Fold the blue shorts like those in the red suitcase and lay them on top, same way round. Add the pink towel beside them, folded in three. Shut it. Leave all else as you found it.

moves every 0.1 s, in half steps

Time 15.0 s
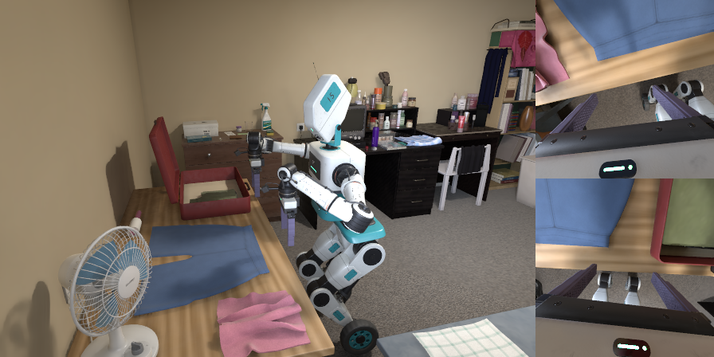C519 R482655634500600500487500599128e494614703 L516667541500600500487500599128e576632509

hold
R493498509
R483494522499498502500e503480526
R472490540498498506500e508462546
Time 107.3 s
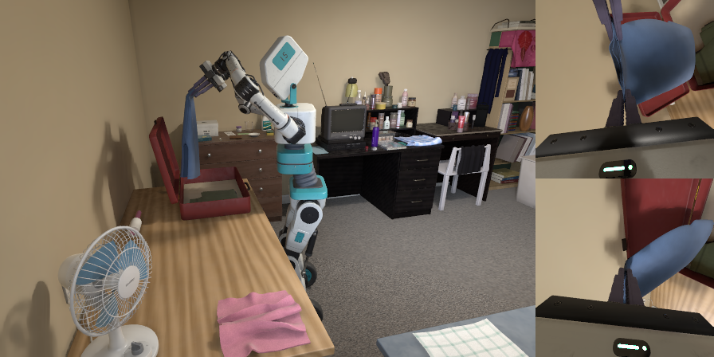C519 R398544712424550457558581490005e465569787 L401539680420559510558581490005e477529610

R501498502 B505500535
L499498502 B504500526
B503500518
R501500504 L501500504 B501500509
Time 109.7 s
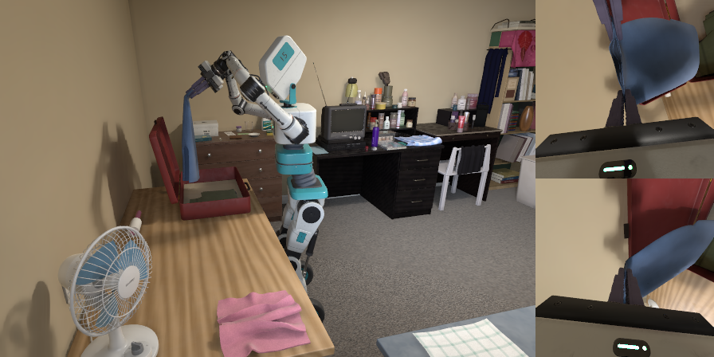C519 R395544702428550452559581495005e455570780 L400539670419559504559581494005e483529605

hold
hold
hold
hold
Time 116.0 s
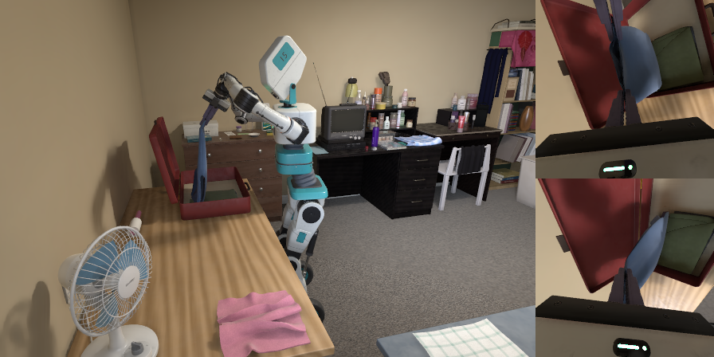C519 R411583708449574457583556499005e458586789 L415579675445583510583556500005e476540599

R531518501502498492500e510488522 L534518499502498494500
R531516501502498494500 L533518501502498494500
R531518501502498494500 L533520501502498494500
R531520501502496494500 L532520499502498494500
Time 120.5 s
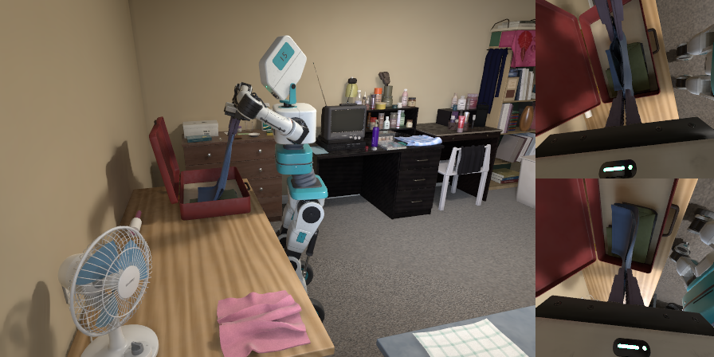C519 R446600705477589461595530512005e461581794 L451598673469594514595529512005e481545589

R520504495502498492500 L522506496502498492500
R516504496502498494500 L518504495502498492500
R513504498502498494500 L514504496502498494500
R509502498 L509502498501498496500
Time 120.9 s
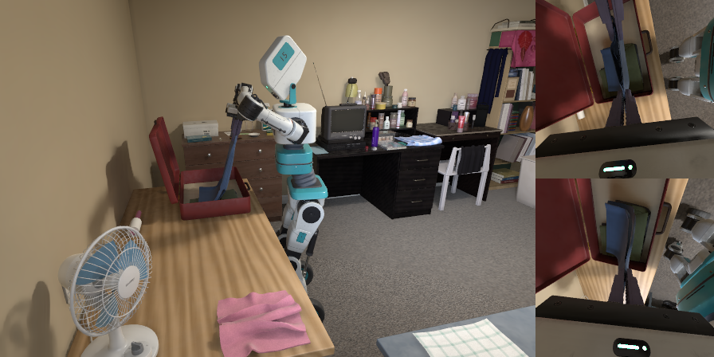C519 R449601704482591462596525514005e460581793 L455599672473595516596525514005e481546587

R504500499501500498500 L506500500
hold
L500500500
hold
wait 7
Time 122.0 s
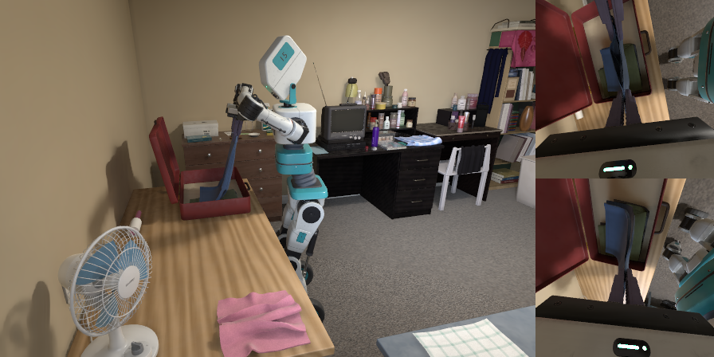C519 R450601704482591462596524514005e460581792 L455599672474595516596524514005e481546587

R502504499 L502504499
R504510499502498499500 L504510499501498498500
R505516497 L507516498e505500495
R505522497502496499500 L509520496502496499500
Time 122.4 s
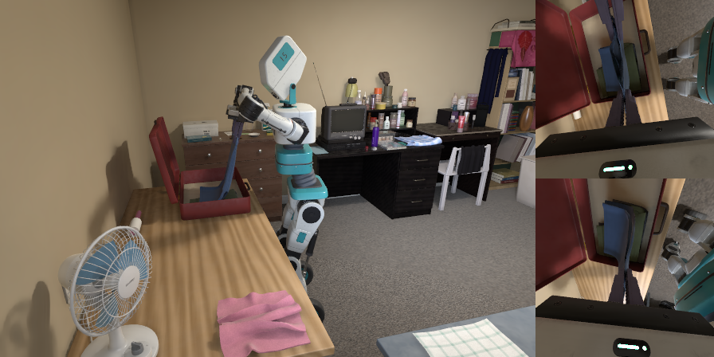C519 R451604704483591463596524515005e459582792 L456602671475595516596523515005e482546587

R507528496503494497500 L513526498502496499500
R509532496505494497500 L514532496502496499500
R507534496505494497500 L511532497503496497500
R505534495 L511532497503494497500
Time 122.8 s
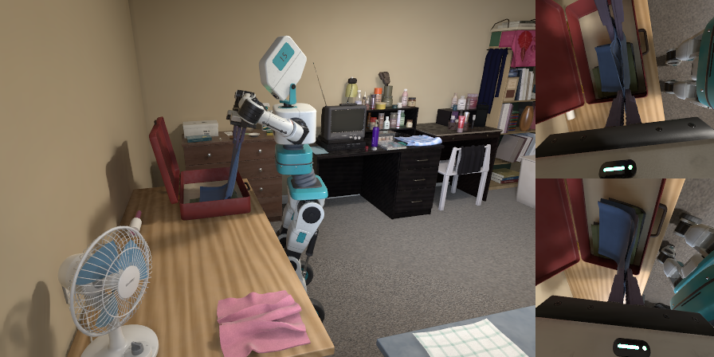C519 R452611703486593465596522520005e459585791 L459609671475595517596521519005e482549585

R503534497502498499500 L509534496504496499500
R501534498504498499500 L507534496504498499500
R499536496505498497500 L501534496502498499500
R497536497 L499536498502498499500
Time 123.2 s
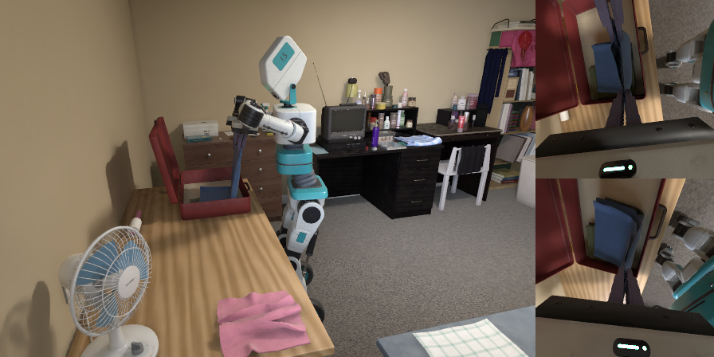C519 R452619702488594468596520522005e459589791 L460617670475595519596520521005e482553583

R494534498 L497536497
R492532498502498501500 L495534496502500499500
R490532497502498499500 L493532496e500514494
R487532496 L490534497e497512495
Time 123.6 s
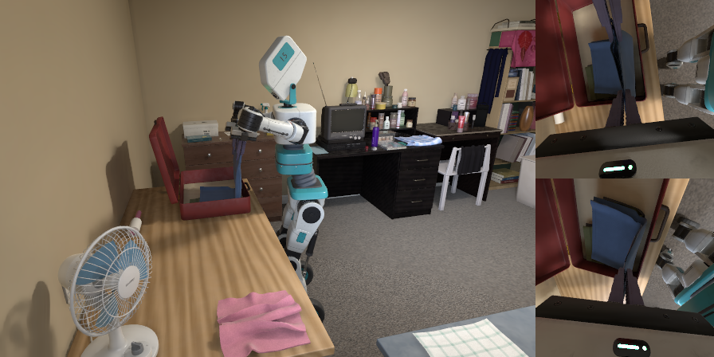C519 R450627701489594469596519523005e460593791 L458625669476595520596520522005e481557581

R484530498 L487532496502498499500
R484530498502500499500 L485532496
R482528497 L483530495501500498500
R478526496501500498500 L481528494501500498500
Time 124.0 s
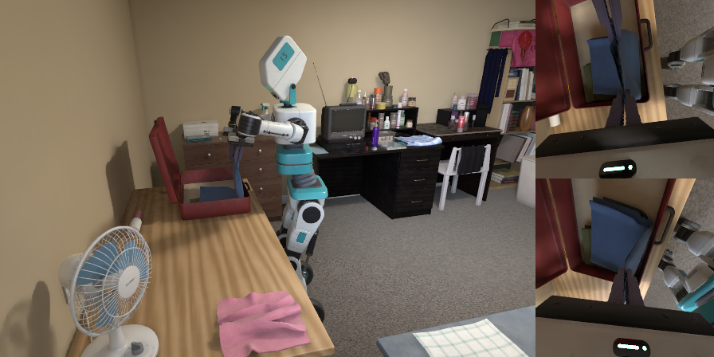C519 R446633700490595470596518523005e460597791 L455632668477595521596518522005e480562580

R478526496 L478528496501500498500
R478526496501500498500 L478528496501500498500
R478526496 L478526496501500498500
R478526496501500498500 L476526495
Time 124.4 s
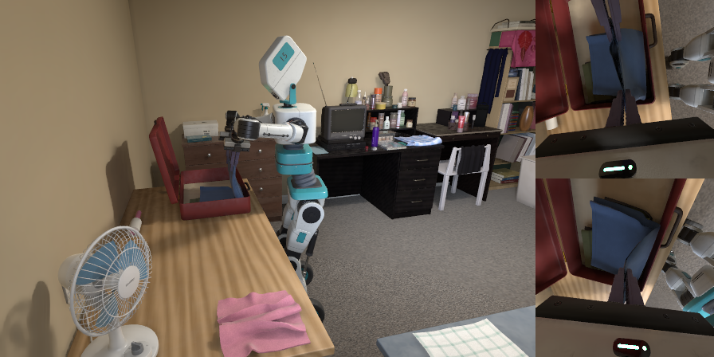C519 R441639699491595470596516523005e461599790 L450638667479595521596517522005e479566580

R478524496 L476526495501500498500
R476524495501500498500 L476526495
R474524495 L477526493501498498500
R476524495501500498500 L474524495
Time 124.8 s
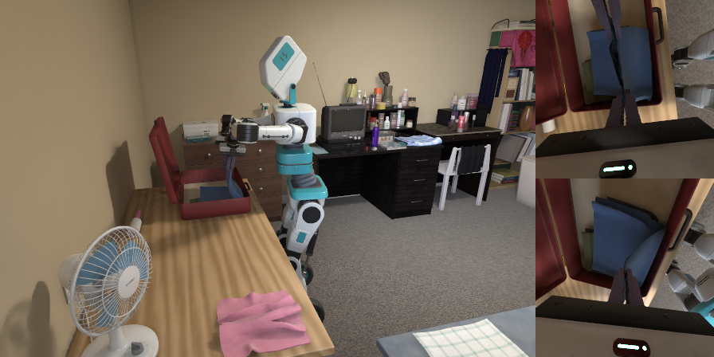C519 R436645698493595470596515523005e460602788 L444644666480596521596515523005e478569580

R476524495 L474524495501500498500e495508503
R474522495 L474524495e495506505
R474522495501500498500 L474524495501500498500
R476524495 L475524493
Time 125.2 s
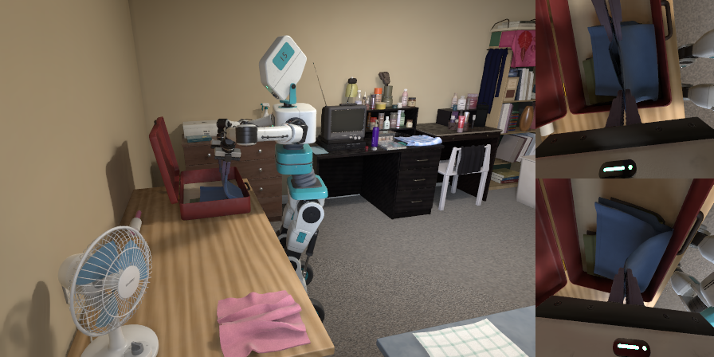C519 R430650697494595471596513523005e460604786 L439650665482596522597513522005e476572581

R476524495 L475524493501500498500
R474522495501502498500 L474524495
R474522495 L474524495501498498500
R474522495 L473524494
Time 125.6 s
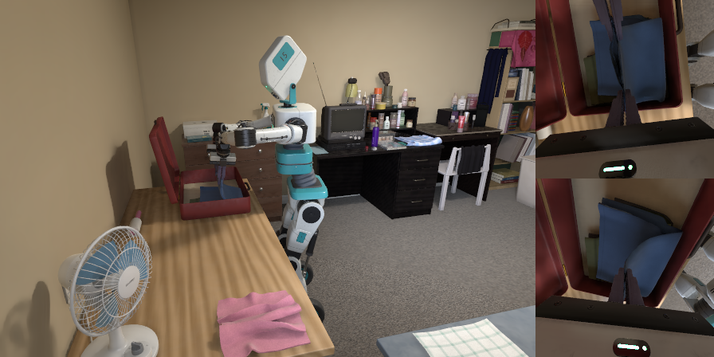C519 R425656696495596471597512522005e459605783 L433655664483596522597512523005e475575582

R474522495500500500500 L474524495501500498500
R477522493501500498500 L476522495501500498500
R480520496 L479520494
R482516497 L481516494501500498500
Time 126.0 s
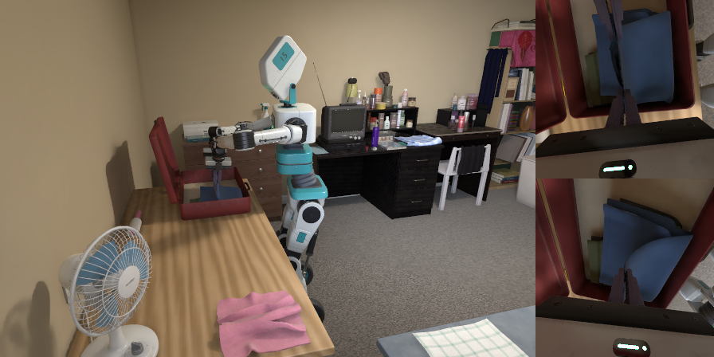C519 R420660695496596471597511523005e458606780 L428660662484596522597511523005e474578583

R487512496 L486512498
R490508497501500498500 L490508499
L496504499
hold
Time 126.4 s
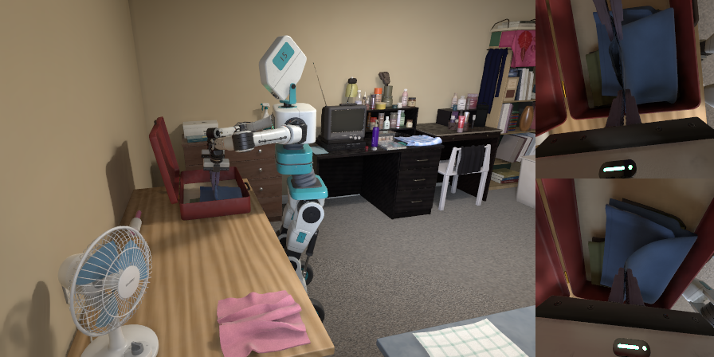C519 R418662694497596472597510523005e458607778 L426662662485596522597510522005e473579584

hold
hold
R496502499 L496502499
R492506500 L492506498
R490510499 L488508499
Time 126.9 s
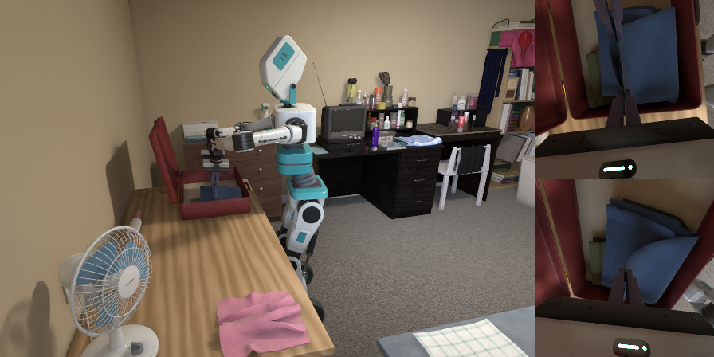C519 R417662694497596472597510522005e458607778 L425662662484596522597510522005e473579584

R487512496 L486510498501500498500
R481514494501500498500 L483514495
R478516496 L479518494502500499500e493506509
R476516495 L476518495
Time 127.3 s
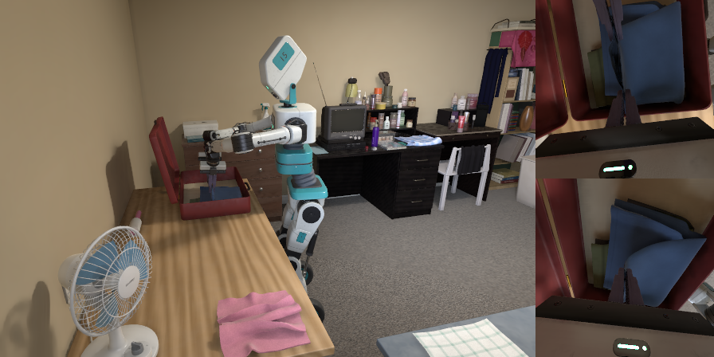C519 R413665693498596472597509522005e457607774 L421665661486596523597509522005e472581585

R476518495499500498500 L476518495501498498500
R476518495 L477518493
R476516495 L477518493501500498500
R478516496 L476518495
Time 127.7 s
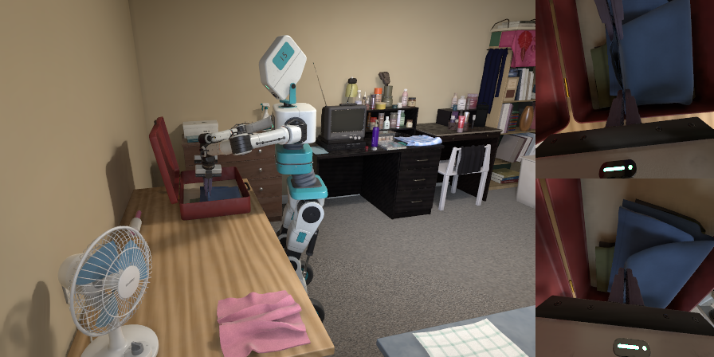C519 R408669692499596471597508522005e456608770 L416669660487596523597508523005e470583588

R476518495501500498500 L476516495501500498500
R476518495 L478516496
R477516493501500498500 L476518495501498498500
R477516493 L476518495
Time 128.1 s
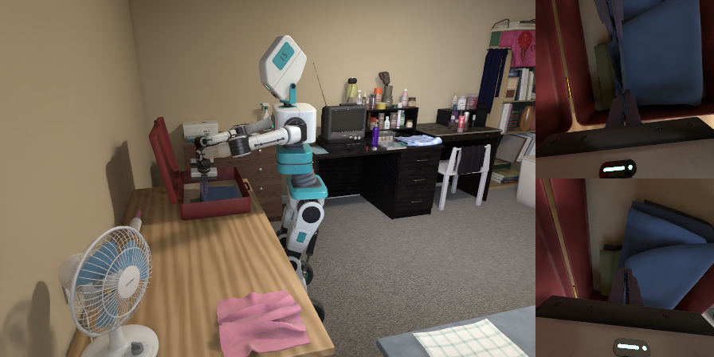C519 R403673691501596471597506523005e455608764 L411673659488596524597506523005e468586591

R476518495 L477518493501500498500
R476518495501500498500 L477518493
R476516495 L478518496501500498500
R480514496 L480516496
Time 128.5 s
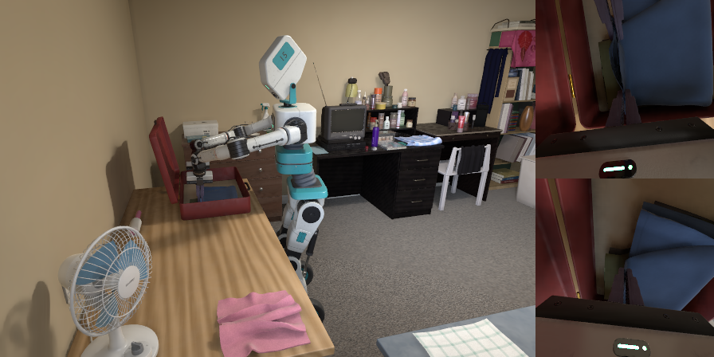C519 R398677690503596471597504523005e454608757 L406677657490596524597504523005e466590594

R482512497 L482512497
R487510496 L488508497
R490506497 L492506498501500498500
hold
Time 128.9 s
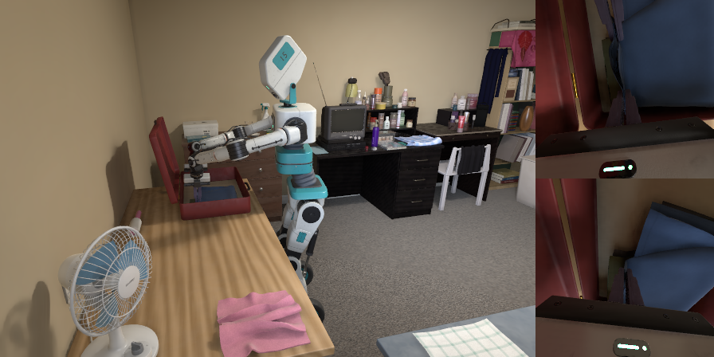C519 R395679689502596472597504523005e454607752 L403679657491596525597504523005e465591596

R498502501 L498502499
hold
R500500500501500498500
R500500500
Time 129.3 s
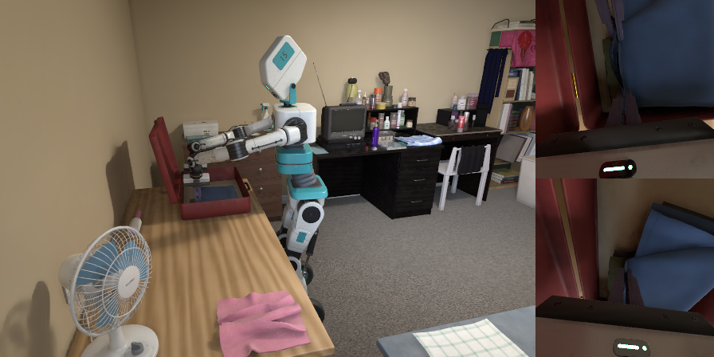C519 R395680689503596472597504523005e454607752 L403680657491596525597503523005e465592596

hold
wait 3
R498502499
L500502500
hold
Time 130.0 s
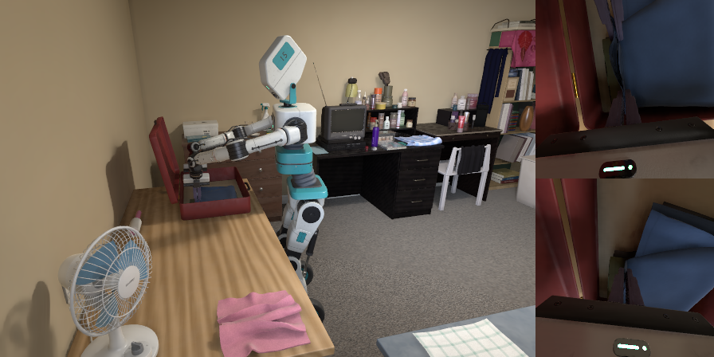C519 R395680689503596472597504523005e454607751 L403680657491596525597503523005e465592596

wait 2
R499500502500500500540 L500500500500500500540
R499500502500500500540 L500500500500500500540
R500500500500500500540 L498500499500500500540
R501500498500500500539 L500502500500500500540
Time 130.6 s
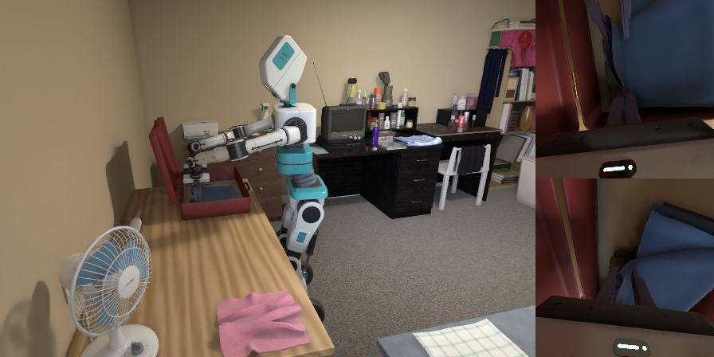C519 R395680689503596472597504522042e454607751 L402680657491596525597504523012e465592596

L500502500500500500540
R500500500 L500500500500500500526
hold
hold
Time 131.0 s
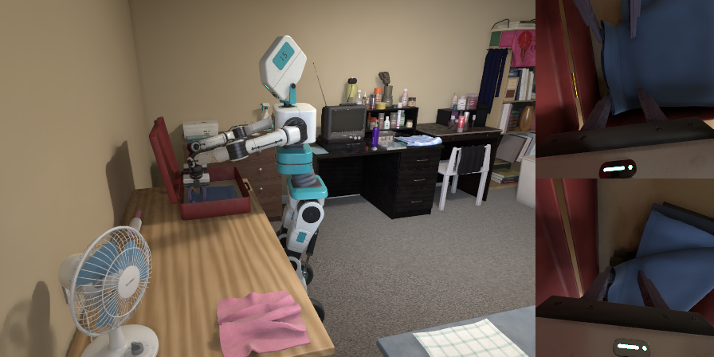C519 R395680689503596472597504523060e454607751 L402680657491596525597504523060e465592596

hold
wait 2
L498498499
R496496499 L496496499
R494494500 L496494501
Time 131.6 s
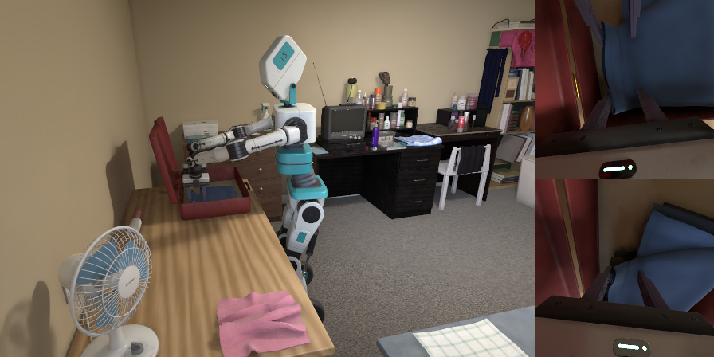C519 R394679689503596472597504523060e454606751 L402679656491596525597504523060e465592596

R493492504 L493492504
R492492506 L490490505
R490488505 L490488505
R491486504 L490486505e493488509
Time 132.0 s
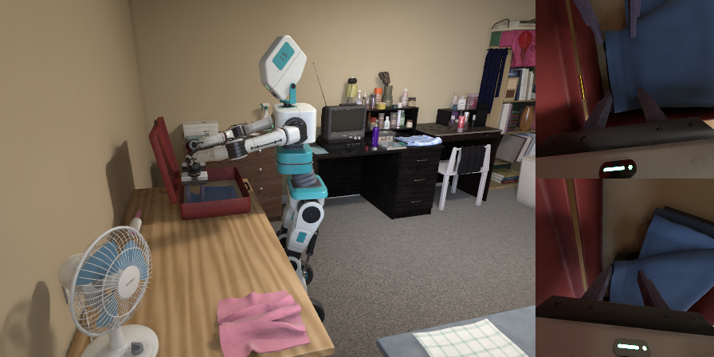C519 R392677690503596472597504522060e453605750 L400677657491596525597504523060e464591598

R493484504 L493484504
R495482505 L497484503
R497486503 L499486504
L499494502
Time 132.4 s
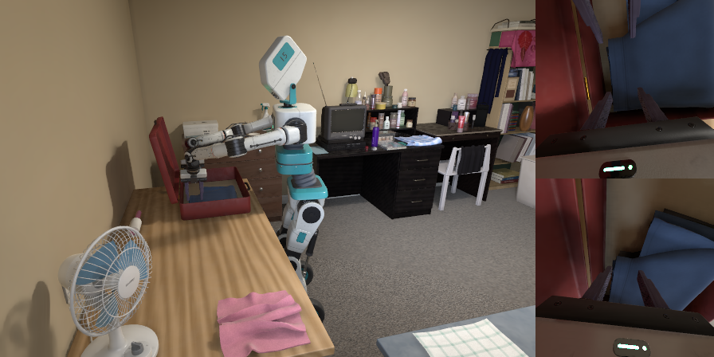C519 R391674691503596472597504523060e453603750 L399674658491596525597504523060e464589599

hold
hold
hold
R504484501 L504484499
R508468502501500502500 L509466498
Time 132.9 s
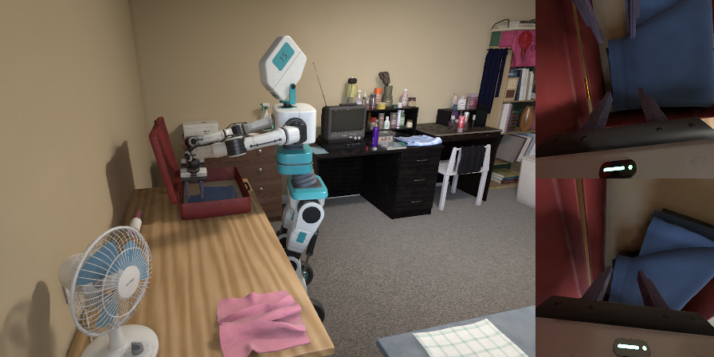C519 R392672691503596472597504522060e453603751 L400671658491596525597504523060e464588598

R511452505503500503500 L513446499499500502500
R513440506503498503500 L517434499497500503500
R517434505501500502500 L520428495
R521434506501502502500 L525430493498502501500e515456477
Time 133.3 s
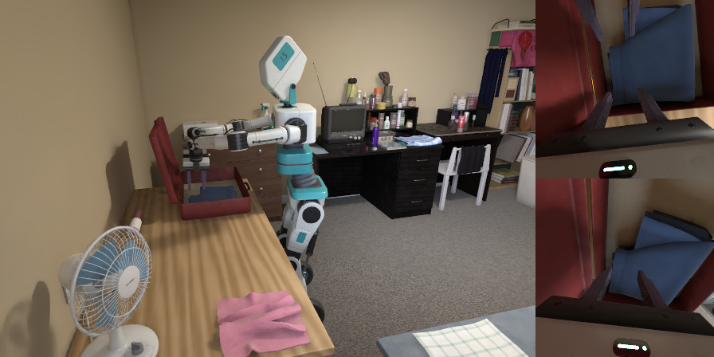C519 R395658692499596474597507522060e452599758 L404657658488597523597506523060e466581593

R524438509504502501500 L533434487496502501500e517456476
R528440512504502501500 L538440482496504501500e523462471
R531444515503504503500 L544444477496506501500
R534446518505506504500 L547448474496506501500
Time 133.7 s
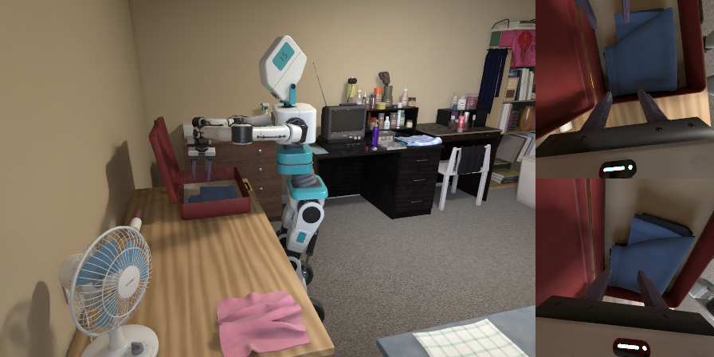C519 R402645695496597477598509520060e452594766 L413643653487597520598509519060e472572586

R538448519506506502500 L549452473496506501500
R543450518504508501500 L551454469496506501500
R542450520503508503500 L551454469496508501500
R542452520504508501500 L550454471496508501500
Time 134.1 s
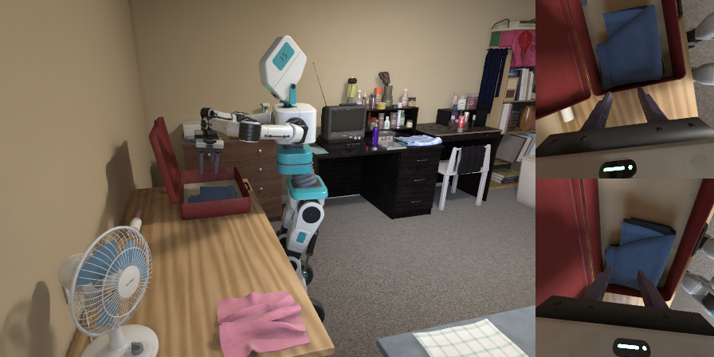C519 R411634700492598480598511514060e453590774 L424633647486597518598511514060e480568578

R542452520504508501500 L551454469496506501500
R542452520505508504500 L551454469496506501500
R542450520506506502500 L552454469496508501500e540480476
R540452520504506501500e506462523 L550456471494508500500
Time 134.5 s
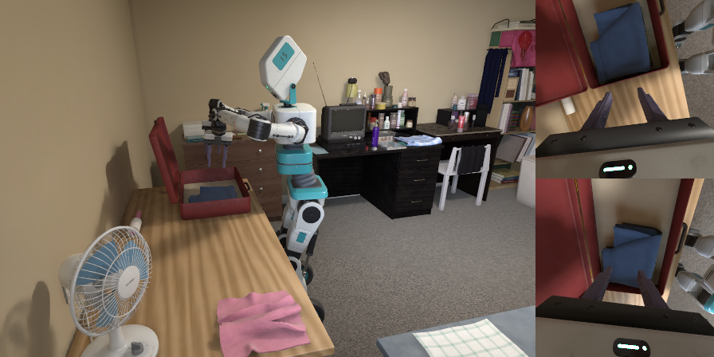C519 R420622704488598484599513509060e454585779 L436622640485598515599514508060e490564571

R532464518504506501500 L540464476
R523474513502504501500e506466514 L527474485498504499500
R511486505 L513488491
hold
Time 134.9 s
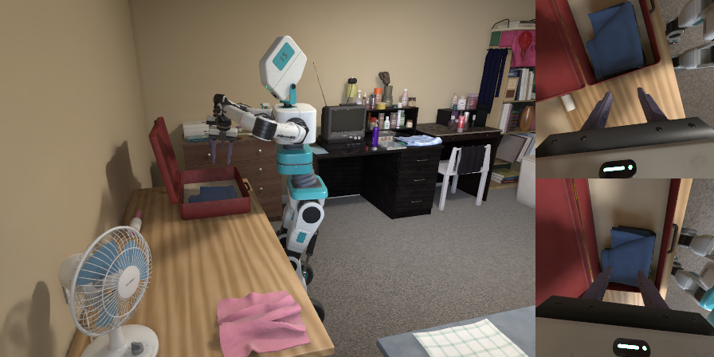C519 R424618706487598485599514506060e455578783 L441618637485598514599514506060e495563568

L500500500498500499500
hold
hold
B500500503
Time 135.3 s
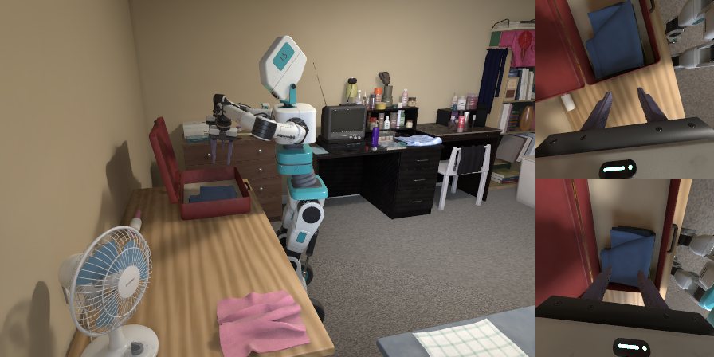C519 R424618706487598485599514506060e455578783 L441618637485598513599514506060e495563568

B500500508
B499500515
B499500521
B499500527
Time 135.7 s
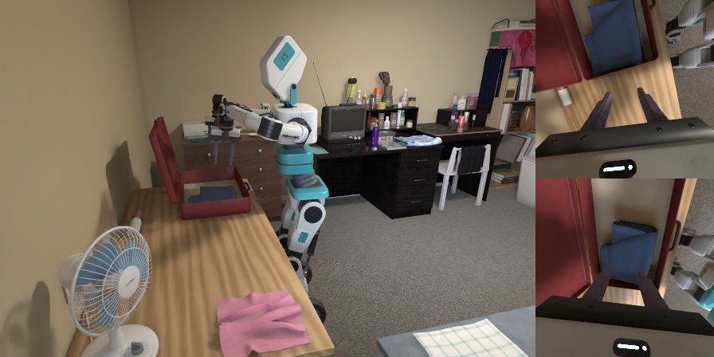C519 R424618700488598484598514512060e452578779 L444618632485598512598514511060e500563567

R501500498 B499500532
L501500498 B499500538
B499500543
B499500548
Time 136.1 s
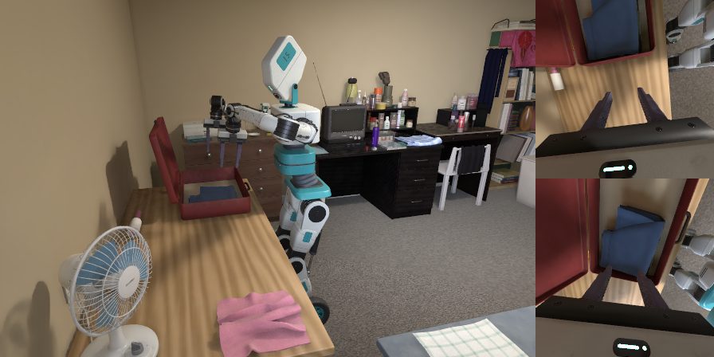C519 R425618685490598483596514524060e443578768 L453618620483598510596514523060e516563563

B499500553
B498500558
R501500498 B498500562
B498500566
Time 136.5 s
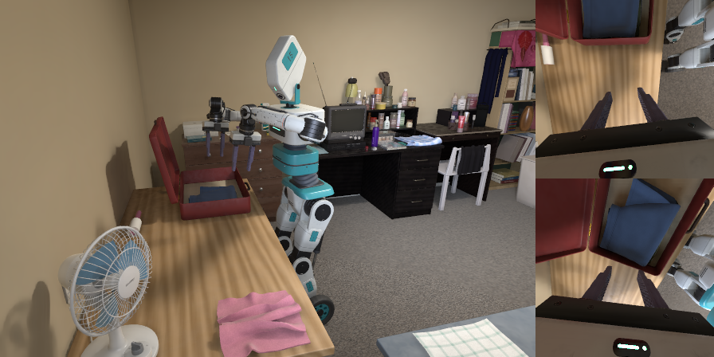C519 R429618664493598482590514541060e432578749 L469618605482598507590514540060e541563560

B498500570
B498500573
L502500499 B498500575
B497499577
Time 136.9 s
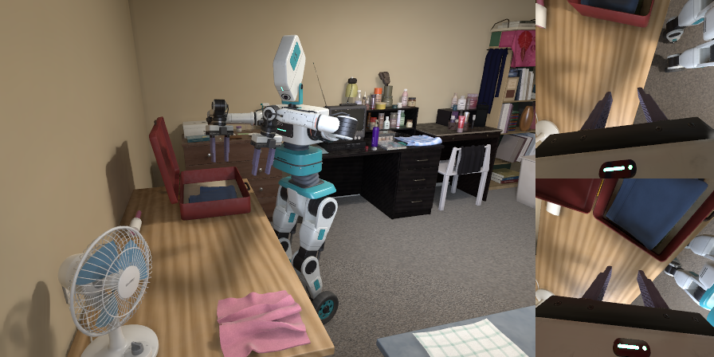C519 R440618639498598481578514560060e424578723 L493618590481598503579514560060e572563563

B497499579
B498500581
B498500583
R501500498 B498500583
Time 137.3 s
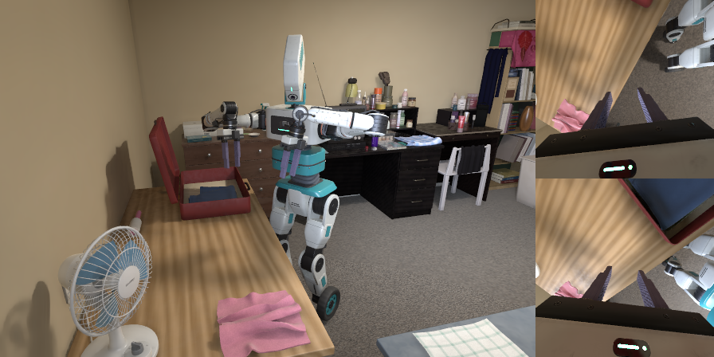C519 R459618615503598481561514578060e421578693 L522618581480598498561514578060e605563575

L500500500500498500500 B498500583
B497500582
B497500582
B498500581
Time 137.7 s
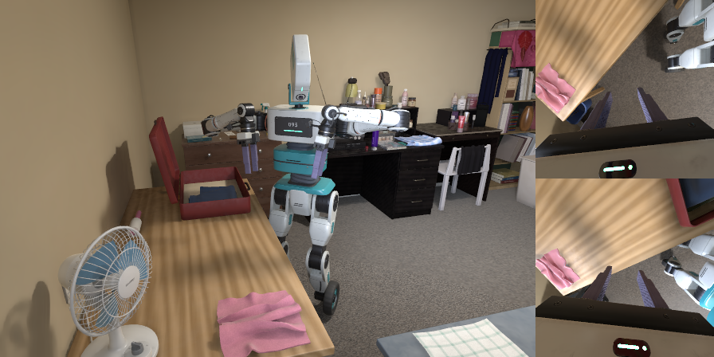C519 R483618597508598482539514591060e427578662 L553618580481598493538514591060e635563595

B498500579
B498500577
B498500575
B498499572
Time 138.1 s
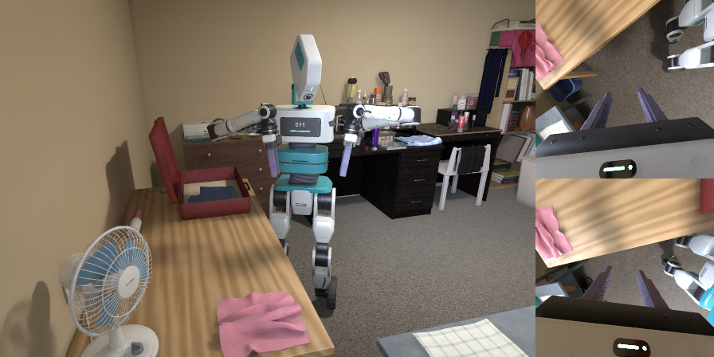C519 R509618585511598484516514598060e439578635 L580618586484598489516514598060e657563621

B497499568
L498500501 B498500565
B498500561
R500500500 B498500556
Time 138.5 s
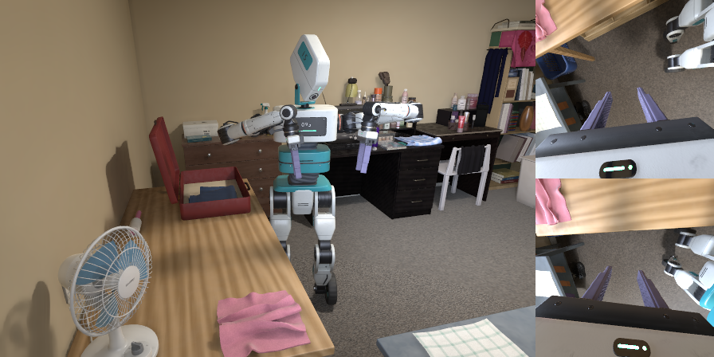C519 R532618581514598487496514599060e454578616 L602618596486598486496514599060e670563646

B499500552
B499500547
B499500542
R498500499 B499500536
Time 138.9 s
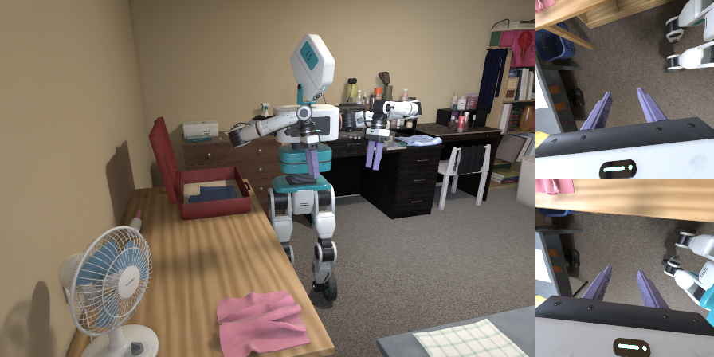C519 R548618581516598489482514597060e467578604 L616618605488598484482514597060e677563665

B499500531
L499500498 B499500525
L499500498500502500500 B499500519
B500500513
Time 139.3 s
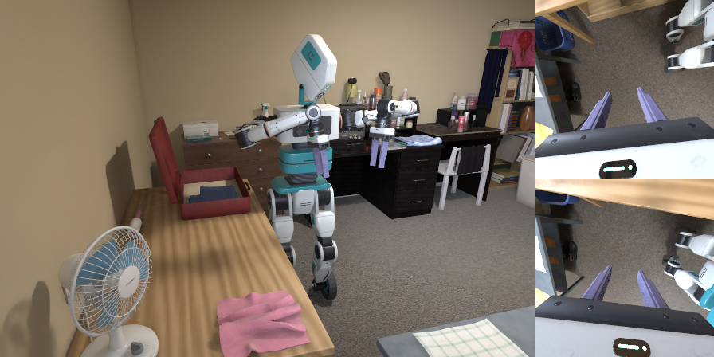C519 R557618582517598490476514596060e475578598 L622618611489598483476514596060e679563676

R498500499 B500500507
B501500503
B507500500
B515500500
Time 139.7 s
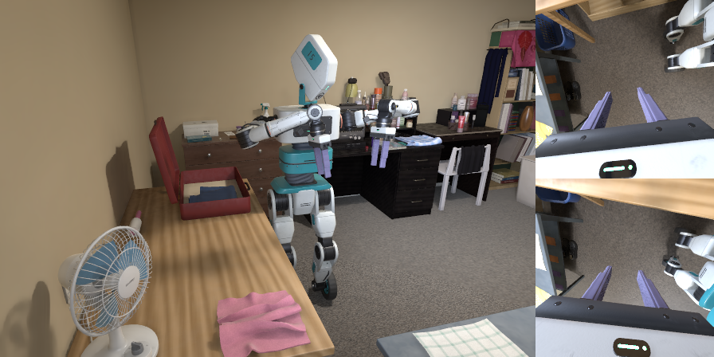C519 R558617580517598490475514596060e477578596 L623618610490598483475514596060e680563677

B523500500
B531500500
B538500500
B545500500
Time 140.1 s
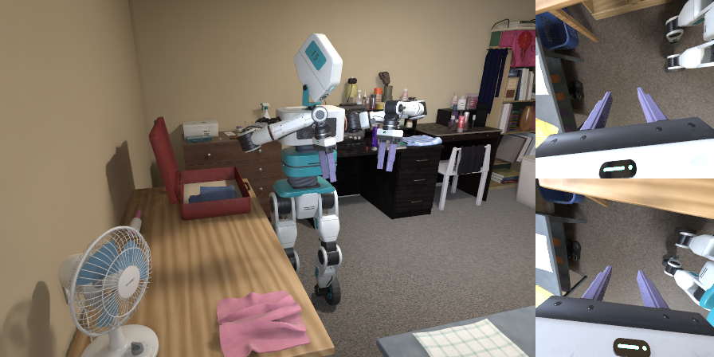C519 R561618566517598490475514596060e480578583 L626618595490598483475514596060e683563664

B551500500
B556500500
B560500500
B563500500
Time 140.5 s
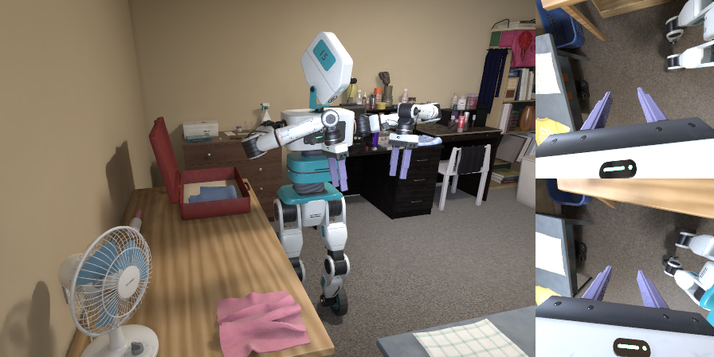C519 R567618540517598490475514596060e485578559 L632618570490598483475514596060e688563640

B566500500
B568500500
B569500500
B568500500
